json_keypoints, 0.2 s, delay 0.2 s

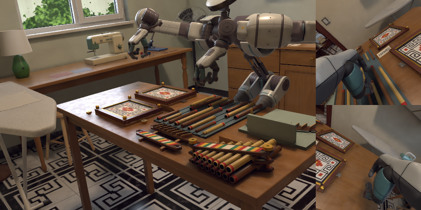R 663 -216 977, 1 0 -100, 100 0 1, 10, tips 24 37 133, 26 80 135, 9 54 93. L 650 335 902, 0 -2 -100, -100 -3 0, 10, tips 24 -37 133, 26 -80 136, 8 -54 93. Base. Camera 1542 1336 1265, -50 -81 -31, -83 56 -10
{"right": {"points": [661.6, -215.9, 1096.8, 647.6, -215.7, 976.7, 677.6, -215.5, 977.0], "thumb": [24.0, 36.5, 133.1], "index": [26.4, 79.6, 135.0], "middle": [8.6, 54.3, 92.6]}, "left": {"points": [649.9, 336.7, 1022.2, 634.9, 334.4, 902.3, 664.9, 335.2, 902.3], "thumb": [23.5, -36.7, 132.7], "index": [26.3, -79.8, 135.6], "middle": [8.4, -54.3, 92.9]}, "base": [0.0, 0.0, 0.000]}

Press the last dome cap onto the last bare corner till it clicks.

{"right": {"points": [661.8, -215.7, 1096.8, 647.7, -215.5, 976.7, 677.7, -215.4, 976.9], "thumb": [24.0, 36.0, 133.0], "index": [26.8, 80.0, 135.1], "middle": [8.6, 54.8, 92.8]}, "left": {"points": [689.0, 442.8, 1021.7, 676.9, 435.1, 901.6, 702.3, 450.3, 901.7], "thumb": [23.4, -35.9, 132.4], "index": [26.2, -79.9, 135.7], "middle": [8.4, -54.6, 92.5]}}
